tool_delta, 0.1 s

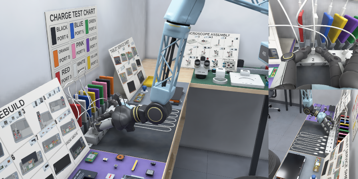R -147 504 941, -86 36 36, 36 -5 93, 9, tips 0 -18 175, 30 126 155, 0 15 177, -30 125 157. Base. Camera 574, 0 36 93, 100 -1 0

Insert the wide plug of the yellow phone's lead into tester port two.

R499500502500500500491t500523489i500500500m500464480r500500500 B500500500
